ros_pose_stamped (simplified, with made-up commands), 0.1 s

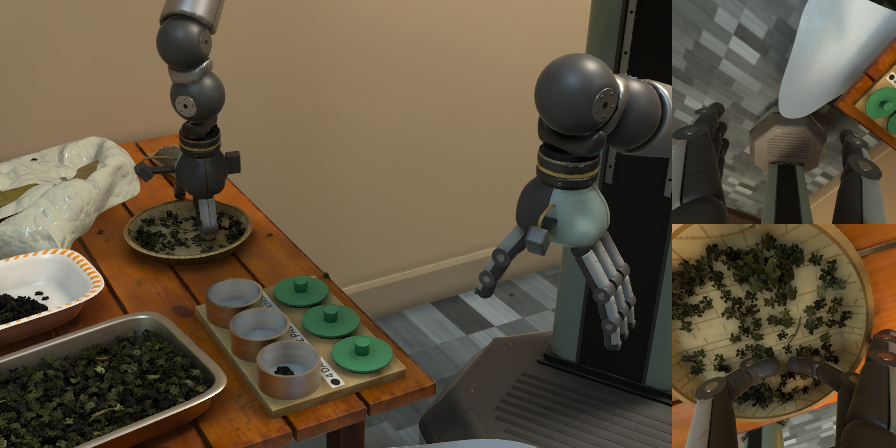R 308 -550 6, -10 -10 -99, -65 -74 14, 6, tips 0 -13 129, 23 99 132, 0 11 131, -23 99 133. L 474 59 163, 0 0 -100, 0 -100 0, 126, tips 0 76 145, 23 -74 147, 0 -74 147, -23 -74 147. Base. Camera 1357 343 724, -75 -47 -46, -53 85 0
right_pose: {position: {x: 0.3079, y: -0.5502, z: 0.0057}, orientation: {x: 0.934, y: -0.351, z: -0.027, w: 0.064}}
right_gripper: {position: 0.0059}
right_thumb: {thumb_x: 0.0000, thumb_y: -0.0126, thumb_z: 0.1290}
right_index: {index_x: 0.0230, index_y: 0.0993, index_z: 0.1321}
right_middle: {middle_x: 0.0000, middle_y: 0.0111, middle_z: 0.1306}
right_ring: {ring_x: -0.0230, ring_y: 0.0988, ring_z: 0.1326}
left_pose: {position: {x: 0.4735, y: 0.0587, z: 0.1629}, orientation: {x: -1.000, y: 0.000, z: 0.001, w: 0.001}}
left_gripper: {position: 0.1261}
left_thumb: {thumb_x: 0.0000, thumb_y: 0.0757, thumb_z: 0.1449}
left_index: {index_x: 0.0230, index_y: -0.0741, index_z: 0.1465}
left_middle: {middle_x: 0.0000, middle_y: -0.0741, middle_z: 0.1465}
left_ring: {ring_x: -0.0230, ring_y: -0.0741, ring_z: 0.1465}
base: {forward: 0.0000, left: 0.0000, turn_left: 0.000}

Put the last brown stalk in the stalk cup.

right_pose: {position: {x: 0.3086, y: -0.5496, z: 0.0016}, orientation: {x: 0.933, y: -0.352, z: -0.028, w: 0.065}}
right_gripper: {position: 0.0138}
right_thumb: {thumb_x: 0.0000, thumb_y: -0.0198, thumb_z: 0.1348}
right_index: {index_x: 0.0230, index_y: 0.1033, index_z: 0.1283}
right_middle: {middle_x: 0.0000, middle_y: 0.0107, middle_z: 0.1301}
right_ring: {ring_x: -0.0230, ring_y: 0.1023, ring_z: 0.1291}
left_pose: {position: {x: 0.4738, y: 0.0583, z: 0.1628}, orientation: {x: -1.000, y: 0.000, z: 0.000, w: 0.001}}
base: {forward: 0.0001, left: 0.0000, turn_left: 0.000}
